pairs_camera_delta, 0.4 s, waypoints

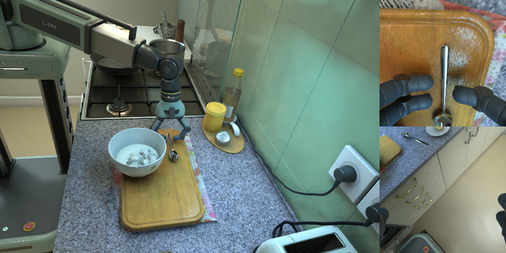R -621 -70 377, 46 83 32, -52 54 -66, 126, tips 0 -75 146, 12 74 147, -12 74 147. L -65 49 861, -5 90 44, 98 -5 20, 20, tips 0 19 129, 12 -18 130, -12 -18 131. Camera 600, 12 -79 -61

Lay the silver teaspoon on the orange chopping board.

R: position x=+0 y=+0 z=+0 | L: position x=+7 y=-42 z=-31 grip=+1 thumb thumb_x=+0 thumb_y=+0 thumb_z=+0 index index_x=+0 index_y=+0 index_z=+0 middle middle_x=+0 middle_y=+0 middle_z=+0
